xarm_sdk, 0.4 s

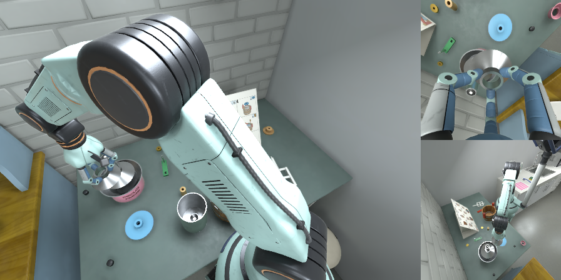R 481 248 288, -1 0 -100, 13 99 0, 35, tips 0 -24 145, 23 13 146, -23 13 146. Base. Camera 29 162 804, 50 -40 -77, -62 -79 0
arm.set_servo_cartesian([481.2, 247.8, 287.5, -179.8, -0.5, 172.7])
arm.set_gripper_position(208)
arm.move_thumb(0.0, -24.1, 144.5)
arm.move_index(22.7, 12.7, 145.8)
arm.move_middle(-22.6, 12.7, 145.6)
base.move(0.0, 0.0, 0.0)

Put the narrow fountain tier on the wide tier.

arm.set_servo_cartesian([559.8, 227.8, 312.4, -179.7, -0.3, 172.7])
arm.set_gripper_position(119)
arm.move_thumb(0.0, 4.6, 127.8)
arm.move_index(-16.8, -9.0, 115.7)
arm.move_middle(16.0, -9.1, 116.1)
base.move(0.0, 0.2, 0.0)
